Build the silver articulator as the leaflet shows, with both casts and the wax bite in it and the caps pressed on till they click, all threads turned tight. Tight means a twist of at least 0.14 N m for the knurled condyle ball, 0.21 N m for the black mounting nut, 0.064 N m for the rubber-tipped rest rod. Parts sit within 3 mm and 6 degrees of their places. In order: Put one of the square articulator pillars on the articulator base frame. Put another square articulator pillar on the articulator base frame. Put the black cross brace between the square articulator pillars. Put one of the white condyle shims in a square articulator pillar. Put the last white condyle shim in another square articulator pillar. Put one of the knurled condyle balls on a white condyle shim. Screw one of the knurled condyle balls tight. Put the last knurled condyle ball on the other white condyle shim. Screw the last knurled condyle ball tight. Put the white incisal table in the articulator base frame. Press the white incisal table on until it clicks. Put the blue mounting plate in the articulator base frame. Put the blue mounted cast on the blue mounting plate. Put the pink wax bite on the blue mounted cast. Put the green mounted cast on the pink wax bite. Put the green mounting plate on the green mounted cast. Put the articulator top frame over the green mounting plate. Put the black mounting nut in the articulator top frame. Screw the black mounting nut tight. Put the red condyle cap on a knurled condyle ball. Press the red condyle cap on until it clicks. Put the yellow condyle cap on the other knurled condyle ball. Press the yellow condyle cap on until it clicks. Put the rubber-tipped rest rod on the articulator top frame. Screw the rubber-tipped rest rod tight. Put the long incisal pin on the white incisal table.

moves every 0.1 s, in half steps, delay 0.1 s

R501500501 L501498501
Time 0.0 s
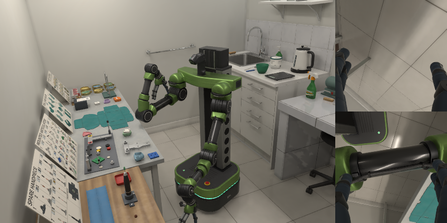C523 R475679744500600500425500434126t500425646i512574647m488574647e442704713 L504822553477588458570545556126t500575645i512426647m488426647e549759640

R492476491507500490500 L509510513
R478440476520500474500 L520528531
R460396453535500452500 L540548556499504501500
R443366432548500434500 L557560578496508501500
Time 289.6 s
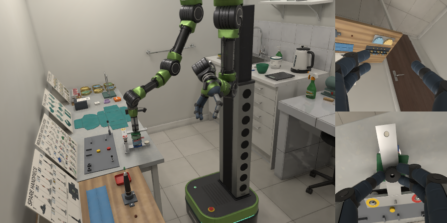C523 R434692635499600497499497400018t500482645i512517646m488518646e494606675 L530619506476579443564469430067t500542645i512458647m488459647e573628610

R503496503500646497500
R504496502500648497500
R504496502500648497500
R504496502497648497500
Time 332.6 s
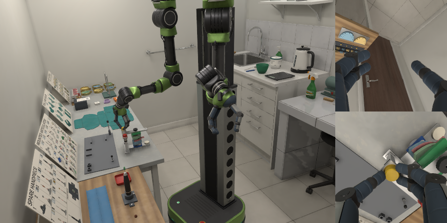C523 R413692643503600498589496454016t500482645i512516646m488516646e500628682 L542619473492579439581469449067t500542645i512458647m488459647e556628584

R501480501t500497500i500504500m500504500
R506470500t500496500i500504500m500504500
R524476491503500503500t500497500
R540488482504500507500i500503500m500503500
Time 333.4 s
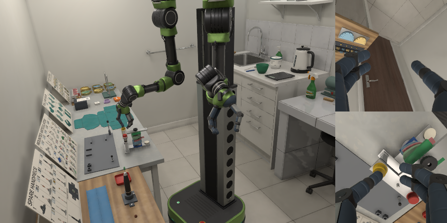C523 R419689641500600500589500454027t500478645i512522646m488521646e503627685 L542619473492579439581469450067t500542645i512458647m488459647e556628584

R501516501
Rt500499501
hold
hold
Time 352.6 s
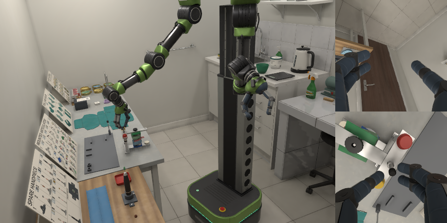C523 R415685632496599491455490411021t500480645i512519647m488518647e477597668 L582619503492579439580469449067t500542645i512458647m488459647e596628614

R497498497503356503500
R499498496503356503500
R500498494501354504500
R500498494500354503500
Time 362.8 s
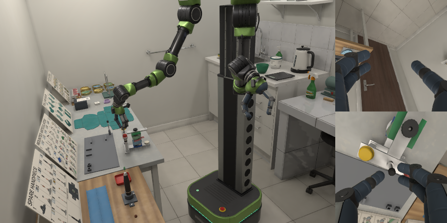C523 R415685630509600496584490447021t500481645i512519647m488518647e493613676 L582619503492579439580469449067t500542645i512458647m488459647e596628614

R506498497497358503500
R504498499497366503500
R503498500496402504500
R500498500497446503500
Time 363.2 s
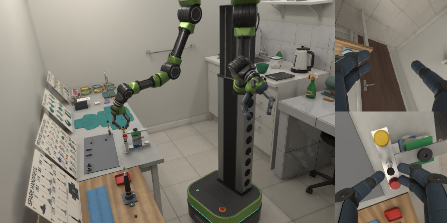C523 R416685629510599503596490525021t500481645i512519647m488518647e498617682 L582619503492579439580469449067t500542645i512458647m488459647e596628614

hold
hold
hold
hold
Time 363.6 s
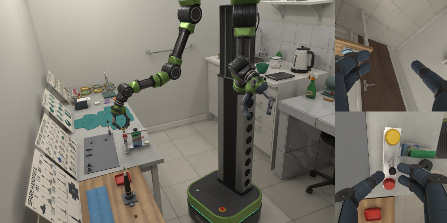C523 R416685629508600504592491539021t500481645i512519647m488518647e498617683 L582619503492579439580469449067t500542645i512458647m488459647e596628614

hold
hold
R503500503
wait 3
Rt500505500i500495500m500495500
hold
Ri500494500m500495500
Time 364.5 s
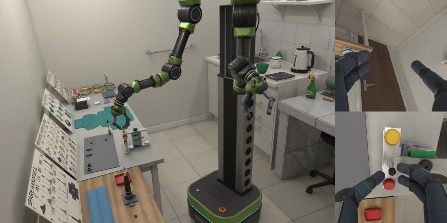C523 R416685629508600504592491539015t500484645i512516647m488515647e499617683 L582619503492579439580469449067t500542645i512458647m488459647e596628614

Rt500505500i500494500m500494500
Rt500505500i500494500m500495500
Rt500505500i500499500m500494500
Rt500505500i500500499m500494500
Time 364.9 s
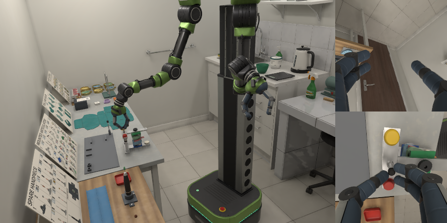C523 R416685629508600504592491539005t500488646i512512648m488510647e499617683 L582619503492579439580469449067t500542645i512458647m488459647e596628614

Rt500499500m500494500
Rt500504498i500492497m500497498
Rt500508496i500488496m500496497
Rt500512494i500486495m500494496
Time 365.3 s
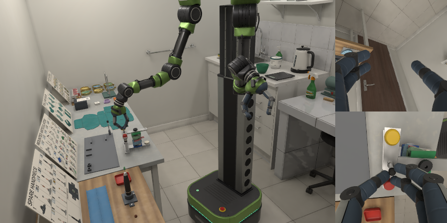C523 R416685629508600504592491539001t500490645i512512647m488504645e499617683 L582619503492579439580469449067t500542645i512458647m488459647e596628614

hold
R501498501500502500500
R501498501499504501500
R500500503499526501500i500487495
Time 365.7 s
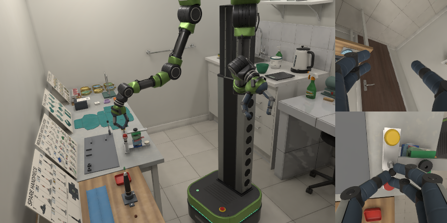C523 R416685629508600503592491538000t500491644i512512647m488501644e499617683 L582619503492579439580469449067t500542645i512458647m488459647e596628614

R498500504500566500500
R497500506500606500500
R495498507500630500500
R495500507501642501500
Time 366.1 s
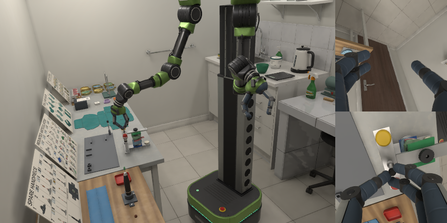C523 R416685630510600499599490489000t500491644i512512647m488501644e497615680 L582619503492579439580469449067t500542645i512458647m488459647e596628614

R497498508501646501500
R498498510501648501500
R500498511501646501500
R502498511503646500500
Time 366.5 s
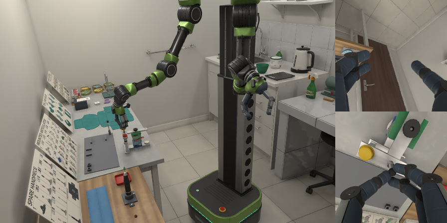C523 R415685631505600492557490418000t500492644i512512647m488501644e489609673 L582619503492579439580469449067t500542645i512458647m488459647e596628614

R502498511503646500500
R505498512501646499500
R507498510501646499500
R508498509501646499500
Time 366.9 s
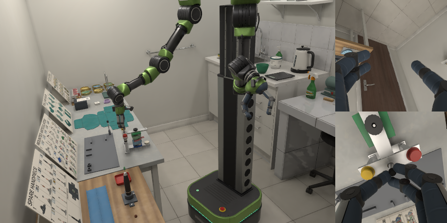C523 R415685632497600490475490404000t500492644i512512647m488501644e479598668 L582619503492579439580469449067t500542645i512458647m488459647e596628614

R510498507501646499500
R511498506500648500500
R511498503499648499500
R511498500499648499500
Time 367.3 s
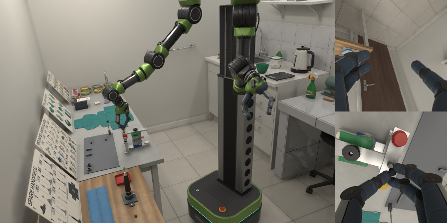C523 R417685632491600496411490456000t500492644i512512647m488501644e474595670 L582619503492579439580469449067t500542645i512458647m488459647e596628614

R510498499499646499500
R509498498497646500500
R507498496497646500500
R506498495497648500500
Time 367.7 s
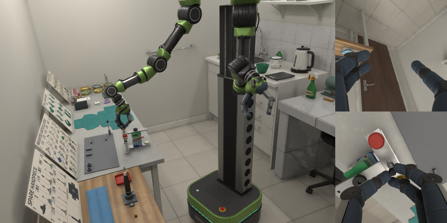C523 R418685632491600505408490538000t500492644i512512647m488501644e479603677 L582619503492579439580469449067t500542645i512458647m488459647e596628614

R505498493497648500500
R503498492496648501500
R500498492497648503500
R499498493497648503500
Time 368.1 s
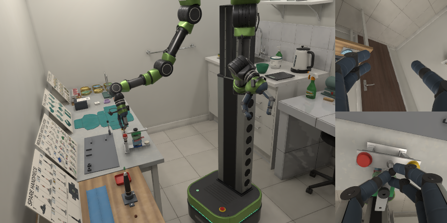C523 R418685631498599510469490595000t500492644i512512647m488501644e489612683 L582619503492579439580469449067t500542645i512458647m488459647e596628614

R496498493497648503500
R495500494496644504500
R493500495497634506500
R494498497497608506500
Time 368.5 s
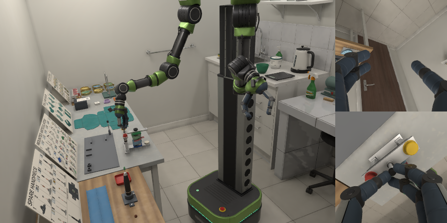C523 R418685630506599508550490586000t500492644i512512647m488501644e497617685 L582619503492579439580469449067t500542645i512458647m488459647e596628614

R494498497498566504500
Rt500509497i500486495
R499498501500510503500
Rt500505498i500489496m500501500
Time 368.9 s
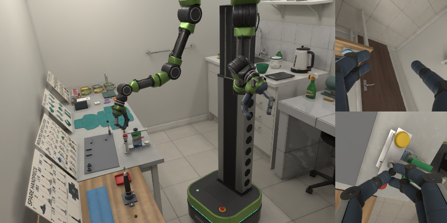C523 R417685629507600506572491568000t500492645i512512647m488501644e498618685 L582619503492579439580469449067t500542645i512458647m488459647e596628614

Rt500503499i500490497m500502501
Rt500502499i500493497m500503501
Rt500501500i500497499m500500501
R501498501499498501500t500500499i500501500m500499500
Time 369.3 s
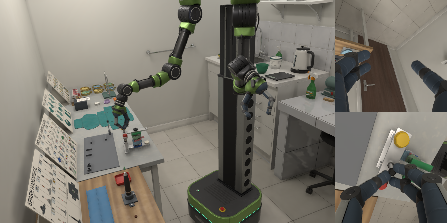C523 R417685629507600506573491568000t500490645i512512647m488503645e498618685 L582619503492579439580469449067t500542645i512458647m488459647e596628614

R501498501500496500500t500499500i500502500m500500499
R501498501500492500500t500497500i500503500m500502499
R504498502500458500500t500496500i500504500m500505500
R506500503500418500500t500490500i500509499m500513501
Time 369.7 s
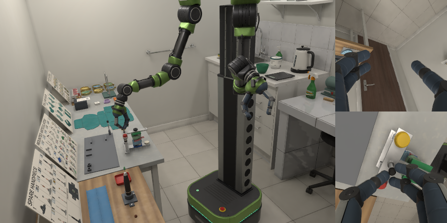C523 R417685629506600507567491573005t500488645i512515647m488504644e498618685 L582619503492579439580469449067t500542645i512458647m488459647e596628614

R507500505500384500500t500492500i500505499m500514502
R507500505499368501500
R507498505497362500500m500507502
R505498506497360500500
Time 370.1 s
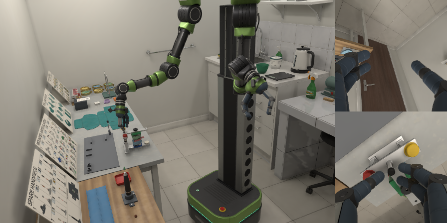C523 R418686630500600510503490599022t500480645i512520646m488517646e493615685 L582619503492579439580469449067t500542645i512458647m488459647e596628614

R504496507497360500500
R504496510499360499500
R501496510499360499500
R500496511500360497500
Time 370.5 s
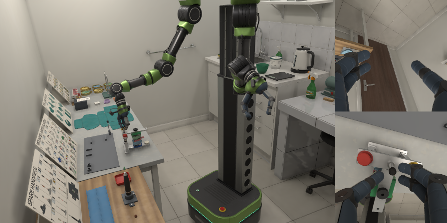C523 R418686632493600506429490570023t500480645i512520646m488519647e484609681 L582619503492579439580469449067t500542645i512458647m488459647e596628614

R498496510501360499500
R498496510501360499500
R498498507501360499500
R495496507501360499500
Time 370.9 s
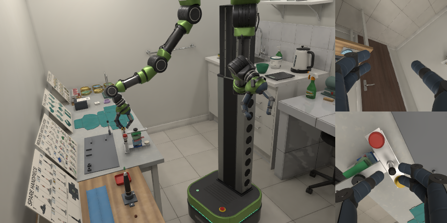C523 R417686633490600499401490496023t500480645i512520646m488519647e476599674 L582619503492579439580469449067t500542645i512458647m488459647e596628614

R494496505501360499500
R496496504501360499500
R494496503503360500500
R496496501501360501500
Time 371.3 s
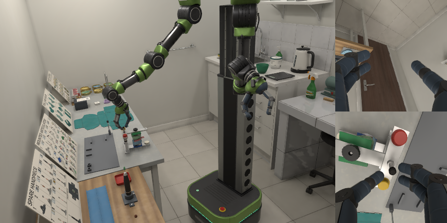C523 R416685633495600492435491424023t500480645i512520646m488519647e474594668 L582619503492579439580469449067t500542645i512458647m488459647e596628614

R494498500501360501500
R496498498501364501500
R497498500503400503500
R500498500
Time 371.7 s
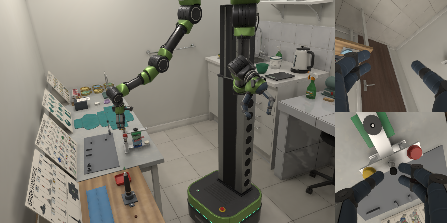C523 R415685632501600491506491401023t500480645i512520646m488519647e482601669 L582619503492579439580469449067t500542645i512458647m488459647e596628614

R501498501501480501500
hold
hold
hold
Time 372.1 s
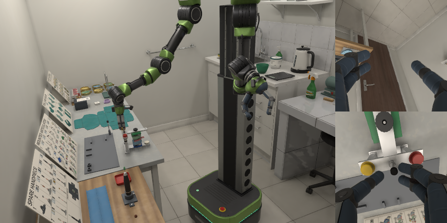C523 R415685632501600491514491401023t500480645i512520646m488519647e483602669 L582619503492579439580469449067t500542645i512458647m488459647e596628614

hold
R503498500
hold
hold
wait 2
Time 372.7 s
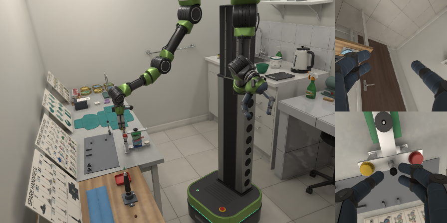C523 R415685632501600491514491401023t500480645i512520646m488519647e483602669 L582619503492579439580469449067t500542645i512458647m488459647e596628614

Rt500504500i500496500m500495500
hold
Ri500496500m500495500
Rt500504500i500495500m500495500
Rt500504500m500495500
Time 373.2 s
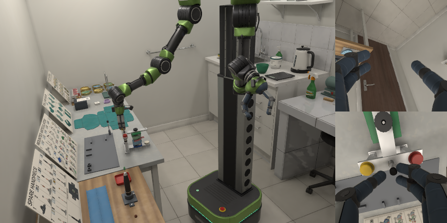C523 R415685632501600491514491401014t500484645i512516647m488514647e483602669 L582619503492579439580469449067t500542645i512458647m488459647e596628614

Ri500500501m500495500
Rt500504501i500501500m500495500
Rt500504501m500495500
Rt500504500m500495499
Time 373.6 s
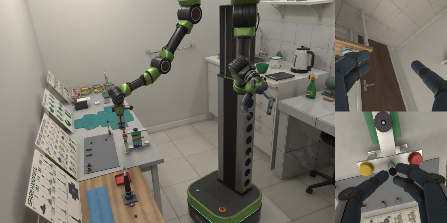C523 R415685632501600491514491401006t500489646i512516647m488508647e483602669 L582619503492579439580469449067t500542645i512458647m488459647e596628614

Rt500506500m500496500
Rt500504498i500496499m500497499
Rt500513494i500488496m500491496
Rt500518489i500482493m500486492
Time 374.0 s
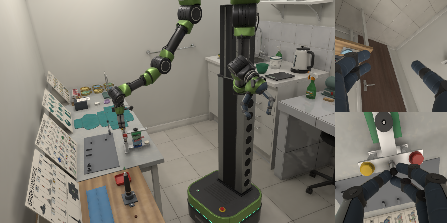C523 R415685632501600491514491401000t500493645i512515647m488503646e483602669 L582619503492579439580469449067t500542645i512458647m488459647e596628614

hold
Rt500517491i500482493m500489494
R503496503500504500500
R503496503500516500500t500517491i500481492m500489494
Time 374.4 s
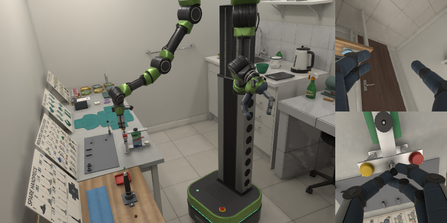C523 R415685632501600491514491401000t500495644i512515647m488500644e483602669 L582619503492579439580469449067t500542645i512458647m488459647e596628614

R504496504500534500500
R504498504500548500500t500518490i500480491m500488494
R504498504500556500500
R504498504500558500500i500479491
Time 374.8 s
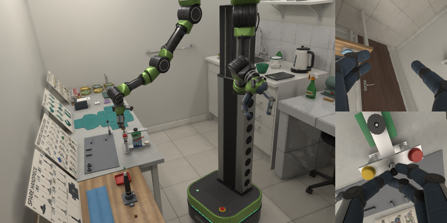C523 R415685632499600491490491401000t500495644i512514646m488500644e480599668 L582619503492579439580469449067t500542645i512458647m488459647e596628614

R505496506500560500500t500519489m500488493
R507496505500560500500m500487493
R507496505500560500500t500520488i500478490
R507496505500558500500
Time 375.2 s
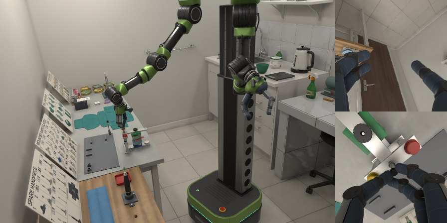C523 R416685633496600492456491410000t500495644i512514646m488499644e476596667 L582619503492579439580469449067t500542645i512458647m488459647e596628614

R507496505500558500500t500521488m500487492
R507496505499558499500i500477490m500486492
R507496502499560499500t500521487i500477489
R506496503499550499500i500476489
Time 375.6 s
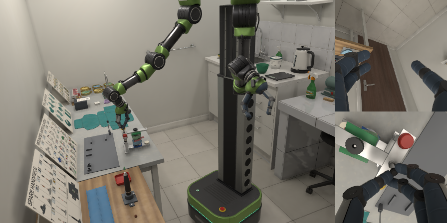C523 R416686633493600494429491431000t500495644i512514646m488499644e474594668 L582619503492579439580469449067t500542645i512458647m488459647e596628614

hold
hold
R504498504500504500500
hold
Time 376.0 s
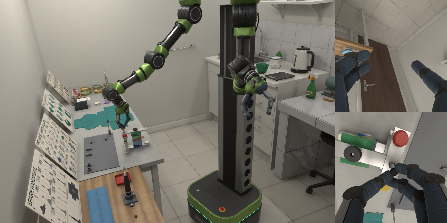C523 R417685633493600494420491441000t500495644i512514646m488499644e473594669 L582619503492579439580469449067t500542645i512458647m488459647e596628614

hold
R503496503
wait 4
R504494502
hold
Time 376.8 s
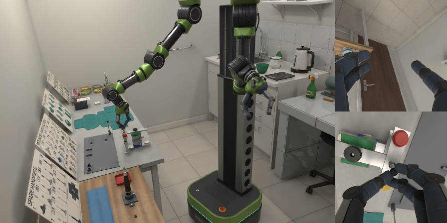C523 R417685633493600495420491441000t500495644i512514646m488499644e474594669 L582619503492579439580469449067t500542645i512458647m488459647e596628614

hold
R503496503
Rt500521488i500475488
hold
R503496503500502500500
R503496503500512500500
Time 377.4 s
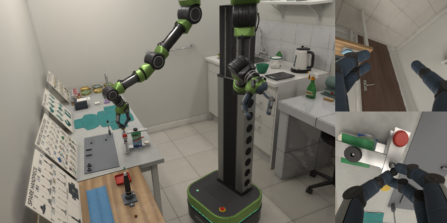C523 R417685633493600495420491441000t500495644i512514646m488499644e474594669 L582619503492579439580469449067t500542645i512458647m488459647e596628614

R504496502500524500500
R506496503500534500500
R506496503500538500500
R506496503500540500500
